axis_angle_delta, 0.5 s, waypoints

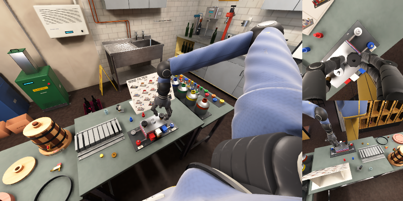R 550 -370 153, 0 0 -100, -75 -66 0, 43, tips 0 -34 177, 15 32 178, -15 32 178. Base. Camera 128 -49 775, 65 -36 -67, -49 -87 0

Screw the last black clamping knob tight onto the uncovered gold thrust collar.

position: -0.3 0.0 0.0; rotation: 0.00 0.00 1.00 53.7; gripper: 4.2; thumb: 0.0 0.0 0.0; index: 0.0 0.0 0.0; middle: 0.0 0.0 0.0
base: 0.0 0.0 0.0
